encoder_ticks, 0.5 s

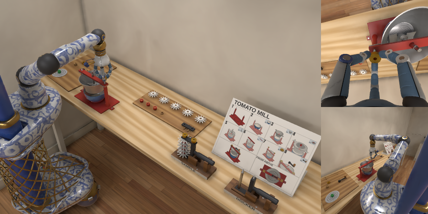R joints -64 -57 -81 110 -56 87 -36, 289 -323 1009, -1 -1 -100, 85 52 -1, 23, tips 0 -18 146, 17 10 146, -17 10 146. Torso joints 510. Base. Camera -927 -1212 1987, 71 32 -63, 40 -91 0
1320,1402,1130,3299,1406,3038,1642,23,0,-18,146,17,10,146,-17,10,146,510,0,0,2048

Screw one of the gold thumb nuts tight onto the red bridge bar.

1324,1393,1108,3322,1390,3011,1660,8,0,-5,139,-2,0,135,1,1,136,510,0,0,2048
